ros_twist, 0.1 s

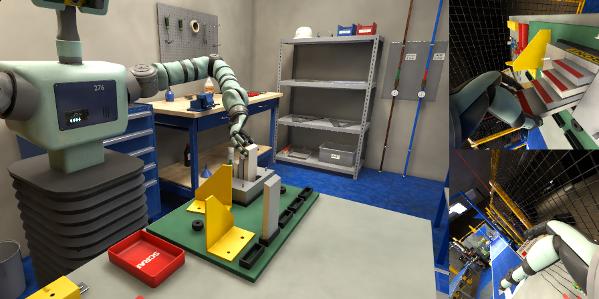R 387 -233 523, 82 57 -8, 57 -82 -2, 81, tips 13 -10 103, 18 89 104, 3 90 105. L 508 244 145, 71 0 -71, -1 100 -1, 35, tips 13 -7 105, 13 -72 105, 6 -38 53. Base. Camera 880 -461 401, -53 80 -30, 83 55 0

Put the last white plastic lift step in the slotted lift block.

right_twist: {linear: {x: 0.000, y: 0.000, z: 0.000}, angular: {x: 0.00, y: 0.00, z: 0.00}}
right_gripper: {position: 0.081}
right_thumb: {thumb_x: 0.000, thumb_y: 0.000, thumb_z: 0.000}
right_index: {index_x: 0.000, index_y: 0.000, index_z: 0.000}
right_middle: {middle_x: 0.000, middle_y: 0.000, middle_z: 0.000}
left_twist: {linear: {x: -0.004, y: -0.002, z: -0.026}, angular: {x: 0.00, y: 0.00, z: 0.00}}
left_gripper: {position: 0.020}
left_thumb: {thumb_x: 0.000, thumb_y: 0.000, thumb_z: 0.000}
left_index: {index_x: 0.000, index_y: 0.000, index_z: 0.000}
left_middle: {middle_x: 0.000, middle_y: 0.000, middle_z: 0.000}
cmd_vel: {linear: {x: 0.000, y: 0.000}, angular: {z: 0.00}}
